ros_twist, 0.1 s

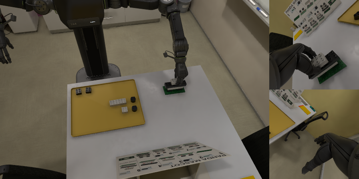R 408 -352 1058, 0 0 -100, 100 0 0, 81, tips 13 -10 103, 18 89 104, 3 90 105, -11 90 102, -24 88 86. L 565 485 844, 0 0 -100, -100 3 0, 27, tips 12 -19 104, 20 -59 105, 5 -59 105, -9 -36 47, -18 -35 42. Base. Camera 1183 98 1709, -57 12 -81, 20 98 1

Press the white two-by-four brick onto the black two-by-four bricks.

right_twist: {linear: {x: 0.000, y: 0.000, z: 0.000}, angular: {x: 0.00, y: 0.00, z: 0.00}}
right_gripper: {position: 0.081}
right_thumb: {thumb_x: 0.000, thumb_y: 0.000, thumb_z: 0.000}
right_index: {index_x: 0.000, index_y: 0.000, index_z: 0.000}
right_middle: {middle_x: 0.000, middle_y: 0.000, middle_z: 0.000}
right_ring: {ring_x: 0.000, ring_y: 0.000, ring_z: 0.000}
right_little: {little_x: 0.000, little_y: 0.000, little_z: 0.000}
left_twist: {linear: {x: -0.004, y: 0.003, z: -0.005}, angular: {x: 0.00, y: 0.00, z: 0.00}}
left_gripper: {position: 0.012}
left_thumb: {thumb_x: 0.000, thumb_y: 0.000, thumb_z: 0.000}
left_index: {index_x: 0.000, index_y: 0.000, index_z: 0.000}
left_middle: {middle_x: 0.000, middle_y: 0.000, middle_z: 0.000}
left_ring: {ring_x: 0.000, ring_y: 0.000, ring_z: 0.000}
left_little: {little_x: 0.000, little_y: 0.000, little_z: 0.000}
cmd_vel: {linear: {x: 0.000, y: 0.000}, angular: {z: 0.00}}
